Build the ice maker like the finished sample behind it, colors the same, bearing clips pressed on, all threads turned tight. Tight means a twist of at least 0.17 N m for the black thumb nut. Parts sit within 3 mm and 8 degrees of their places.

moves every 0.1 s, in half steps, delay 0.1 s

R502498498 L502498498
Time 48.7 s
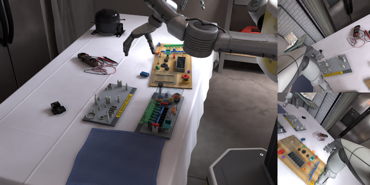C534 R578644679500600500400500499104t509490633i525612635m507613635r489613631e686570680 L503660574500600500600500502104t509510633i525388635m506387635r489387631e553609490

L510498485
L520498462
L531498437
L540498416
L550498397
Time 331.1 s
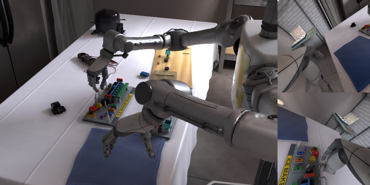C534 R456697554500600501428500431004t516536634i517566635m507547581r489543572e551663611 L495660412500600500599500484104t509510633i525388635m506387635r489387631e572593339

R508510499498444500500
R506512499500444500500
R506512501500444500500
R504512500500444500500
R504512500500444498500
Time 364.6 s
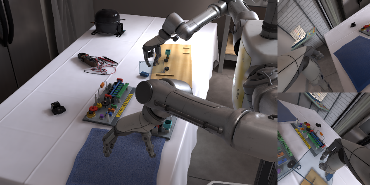C534 R516688597500600500400500494002t516537634i521562636m507549568r489547560e621626641 L495660413500600500599500484104t509510633i525388635m506387635r489387631e571593339

R408488407500504502500t508523491
R403490400500504500500t508523491
R401492400500506502500t508523491i503477490
R401494400500506502500t507523491
R401496400500506502500t508523492i502476490
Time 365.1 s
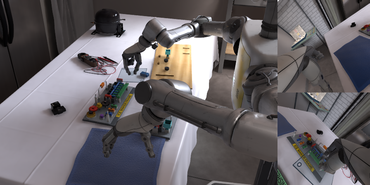C534 R491687572501600500400501498001t516538634i522562636m507549568r489547560e585655633 L495660412500600500599500484104t509510633i525388635m506387635r489387631e571593339

R402496402500506502500t508522492i498475488
R404496403500506502500t508522492
R410500409500506504500t509523492i502477490
R418510420500506504500t509523491
R436526439t509523491i504478491
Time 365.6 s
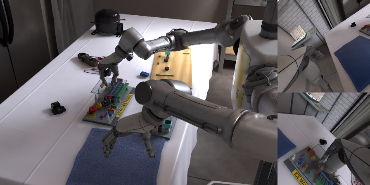C534 R466687547501600500400501503002t516537634i517562636m507549568r489547560e551663611 L495660412500600500599500484104t509510633i525388635m506387635r489387631e572593339

R462544465500502502500t509523491
R485552488t509523491
R498546502t509522492i503476490
R502532504498502502500t509522492
Rt509522492i504477491
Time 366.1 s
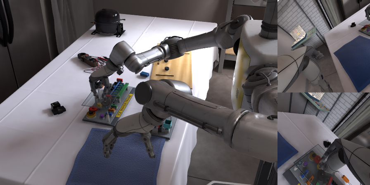C534 R458698540500600500400500505002t516538634i517563636m507549568r489547560e544669601 L495660412500600500599500484104t509510633i525388635m506387635r489387631e572593339

Rt509522492
Rt509522492i504477490
Rt509522492i503475489
Rt509522492
Rt509522491i503477490
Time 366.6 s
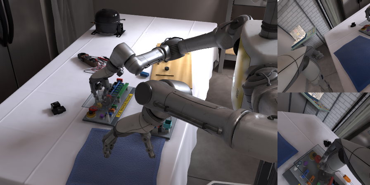C534 R458699540500600500400500505002t516537634i517562636m507548568r489547560e545670601 L495660412500600500599500484104t509510633i525388635m506387635r489387631e572593339

Rt509523491
Rt509522491i502476489
Rt509521492i491475487
Rt501514495i489486494m500500499
Rt499509498i498489496
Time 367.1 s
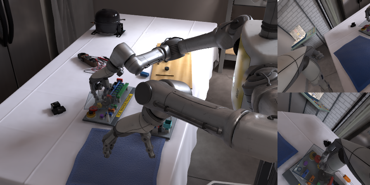C534 R458699540500600500400500505002t516537634i519562636m507549568r489547560e545670601 L495660412500600500599500484104t509510633i525388635m506387635r489387631e572593339

Rt498510497i501488496
R502498504t497510497
Rt496511497e498494504
Rt496511497
Rt496512497
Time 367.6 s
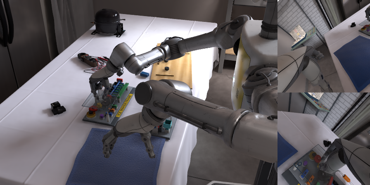C534 R458699541500600500400500505004t516535635i517562636m507548567r489547560e545669601 L495660412500600500599500484104t509510633i525388635m506387635r489387631e572593339

Rt496512496
Rt496512496
R504500500498500502500t496512496
R504504500494502503500t496512496
R504506500491502505500t496512497
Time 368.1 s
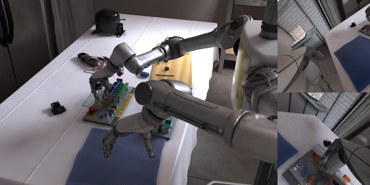C534 R458699540499600499400499505003t516535634i517562636m507548567r489547560e545669602 L495660412500600500599500484104t509510633i525388635m506387635r489387631e572593339

R506506501493502505500t496512497
R504504500496500504500t496512497
R504502500498500502500t496512496
Rt496512496
Rt496512496
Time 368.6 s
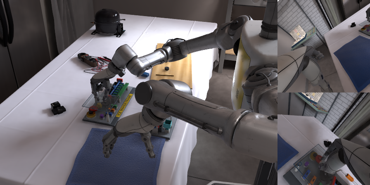C534 R459701540496600494400497507003t516535635i517562636m507548567r489547560e548672602 L495660412500600500599500484104t509510633i525388635m506387635r489387631e572593339

Rt496512496
Rt496512496
Rt496512497
Rt496512497
Rt496512497
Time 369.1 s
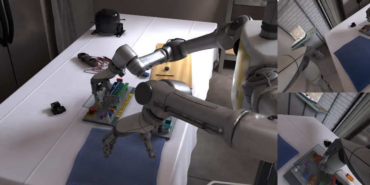C534 R459701540496600494400497507004t516535635i517562636m507548567r489547560e548672602 L495660412500600500599500484104t509510633i525388635m506387635r489387631e572593339

R500498502t496512496
Rt496512496
R500500502t496512496
Rt496512496
R502504500t496512497
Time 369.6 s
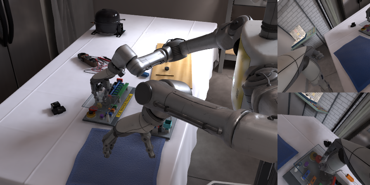C534 R458701540496600494400497507003t516535634i517562636m507548567r489547560e548672602 L495660412500600500599500484104t509510633i525388635m506387635r489387631e572593339

R502506500t496512497
R502508502t496512497
R502508502t496513495i502487495m500500501
R502510502t495516494i503485494
R502510502t494518493i503483493
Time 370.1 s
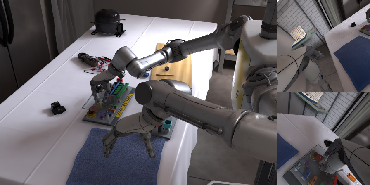C534 R458703540496600494400497506004t516535635i517561635m507548567r489547560e548673602 L495660412500600500599500484104t509510633i525388635m506387635r489387631e572593339

R502508502t494520493i503481492
R502508500t494523492i503479491
R502508500t493525490i504476489
R504508502t493525490
Rt493525491
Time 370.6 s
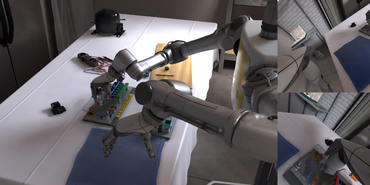C534 R458706540496600494400497507003t516536634i519561635m507548568r489547560e549675601 L495660412500600500599500484104t509510633i525388635m506387635r489387631e572593339

R502500502t493523491i502478490
Rt493523491
Rt493524491
Rt495520493i504481492
Rt497508498i501493498
Rt500499500i500501500
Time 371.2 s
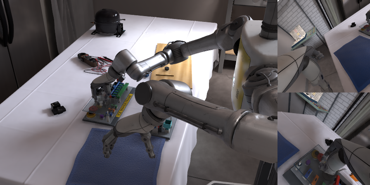C534 R458706540496600494400497506003t516536634i517560635m507548568r489547560e549675601 L495660412500600500599500484104t509510633i525388635m506387635r489387631e572593339

hold
Rt500499500
Rt500499500i499500500
Rt499497500i499502500
hold
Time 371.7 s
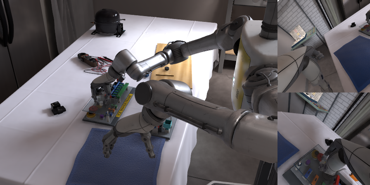C534 R458706540496600494400497507006t516534634i517563636m507549568r489547560e549675601 L495660412500600500599500484104t509510633i525388635m506387635r489387631e572593339

Ri500502499
Rt500498500
Rt500498500
hold
Ri499503501m500498509r500497508
R502490500t500503500i500499500m500498512r500497511
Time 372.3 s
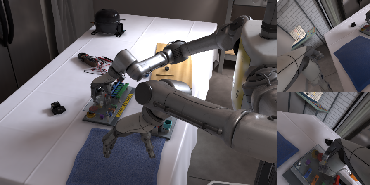C534 R458706540496600494400497507009t515531634i517565635m507548568r489546560e549675601 L495660412500600500599500484104t509510633i525388635m506387635r489387631e572593339

R502480500t501512497i501491497m500499508r500498508
R502470502t502520494i503482493m500501499r500501500
R502466502t500499501i499504501m499501502r500500502
R502476502i498511503
Rm500499503
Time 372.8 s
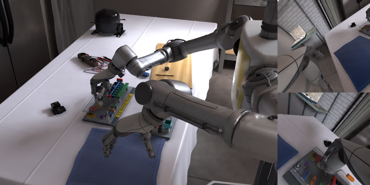C534 R458701540496600494400497507000t517540632i518560633m507547578r489544569e548673602 L495660412500600500599500484104t509510633i525388635m506387635r489387631e572593339

Ri499505501m500500501
R502498500t500499500
hold
hold
hold
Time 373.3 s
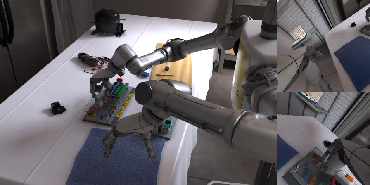C534 R458700540496600494400497507008t516533634i516568635m507547580r489543571e548672602 L495660412500600500599500484104t509510633i525388635m506387635r489387631e572593339

Rt500499500i500502500
Rt498491502i500511502m500500508
Rt496477502i503525503m498512534
Rt494464500i507537501m498535550
Rt495469498m497554544
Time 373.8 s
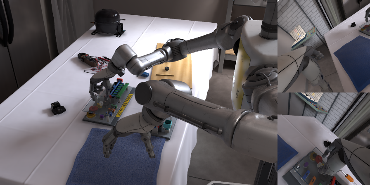C534 R458700540496600494400497507032t513519636i518585638m506550602r489543571e548672602 L495660412500600500599500484104t509510633i525388635m506387635r489387631e572593339

Rt497479497i507520496m502549522
Rt498489498
Ri502507498m503517500
hold
hold
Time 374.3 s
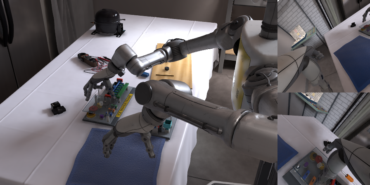C534 R458700540496600494400497507103t509490633i525609636m507609635r489543571e548672602 L495660412500600500599500484104t509510633i525388635m506387635r489387631e572593339

R504480502m500502500
R504458502
R502432500e481464506
R500416500e475452507
R502406502
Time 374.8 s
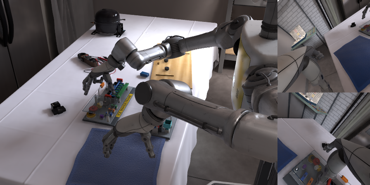C534 R458691540496600494400496507104t509490633i526612635m507613635r489543571e546669603 L495660412500600500599500484104t509510633i525388635m506387635r489387631e572593339

R502406502
R502416500
R502434500
R504464502
R504486502
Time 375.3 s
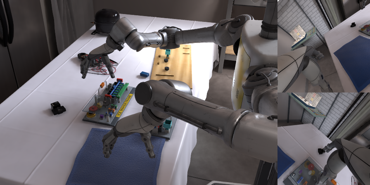C534 R458670540496600494400496507104t509490633i526612635m507613635r489543571e540657603 L495660412500600500599500484104t509510633i525388635m506387635r489387631e572593339

hold
R502498502
hold
R501500508
R504504523498502498500
R507510547494506495500
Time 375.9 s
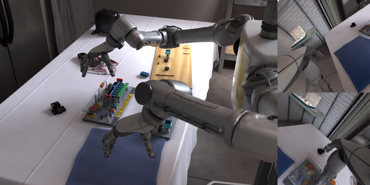C534 R458670541496600494400497507104t509490633i526612635m507613635r489543571e540656604 L495660412500600500599500484104t509510633i525388635m506387635r489387631e572593339

R512516572492508495500e537520528
R517524597493510493500e550528536
R525528620491514491500e564530543
R536530641491516489500e577528551
R549530656491516491500e592526555
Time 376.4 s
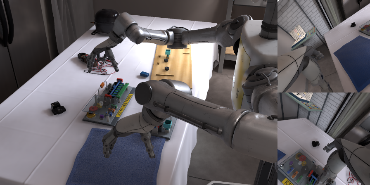C534 R462676564502599487401504516104t509490633i526612635m507613635r489543571e551661612 L495660412500600500599500484104t509510633i525388635m506387635r489387631e572593339

R565530672493518491500e604518558
R582526684493520491500e616512557
R597518690495518491500e625502554
R610506687499516494500e629488551
R621496681503514494500e630476545
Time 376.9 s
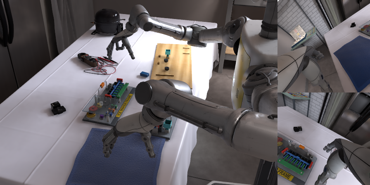C534 R482682610507598480406513530104t509490633i526612635m507613635r489543571e580665627 L495660412500600500599500484104t509510633i525388635m506387635r489387631e572593339

R624490665505510494500e627468536
R625488645504504496500e620464528
R619490626504496498500e612458521
R612492609506490499500e603456514
R602492594508488501500e596454507
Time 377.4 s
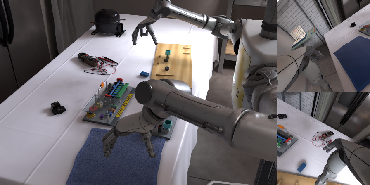C534 R514680648507598482407513534104t509490633i526612635m507613635r489543571e613658636 L495660413500600500599500484104t509510633i525388635m506387635r489387631e572593339

R594492581508486503500e582454503
R584488572508486505500e574452500
R577482565509486505500e567452497
R566474556511486505500e553452498
R555472546511488505500e543456497
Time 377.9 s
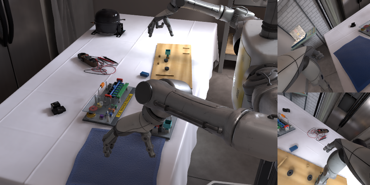C534 R536677669505599490403507523104t509490633i526612635m507613635r489543571e635646636 L495660413500600500599500484104t509510633i525388635m506387635r489387631e571593339

R546472539509490505500e537458496
R537474532509490505500e528460497
R527476525508492503500e518468498
R520482518506494503500e514474498
R513486512506496503500e508484499
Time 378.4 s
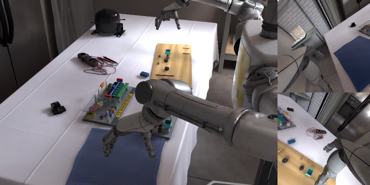C534 R545671678501600498401501514104t509490633i526612635m507613635r489543571e645636635 L495660413500600500599500484104t509510633i525388635m506387635r489387631e571593339

R508492505e506490499
hold
hold
hold
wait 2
R503496494
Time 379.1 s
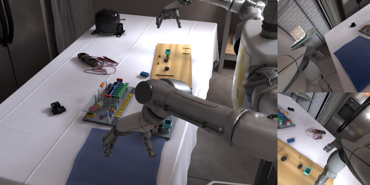C534 R546670680500600500401500513104t509490633i526612635m507613635r489543571e646634635 L495660413500600500599500484104t509510633i525388635m506387635r489387631e571593339

hold
hold
hold
R502520498t501505501i500498501m500497500
R502542498t501508501i500494501m500494500
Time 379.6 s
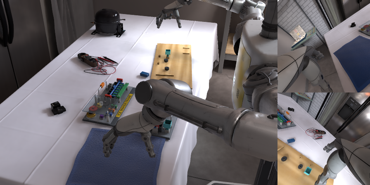C534 R546670679500600500401500513104t509490633i526612635m507613635r489543571e646634635 L495660413500600500599500484104t509510633i525388635m506387635r489387631e571593339

R502564498t502510500i500491500m500491500
R500574498t502510500i500490500m500489500
R500582498t502510500i500491499m500489500
R502580498t502510500i500490500m500489500
R502572496t502511500i500490500m500489500e500524496
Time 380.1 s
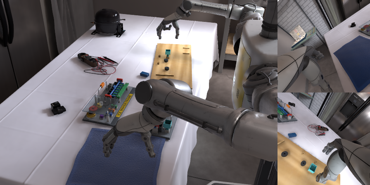C534 R546689679500600500401500513077t511505634i525598635m507598635r489543571e647641634 L495660413500600500599500484104t509510633i525388635m506387635r489387631e571593339

R502558496t502511500i500489500m500489500e500520496
R502544498t502510500i500489500m500489500
R502532498t501509500i500489500m500489500
R502518498t500502500i500499500m500498500
Rt500509499i500495499m500495499r500500498
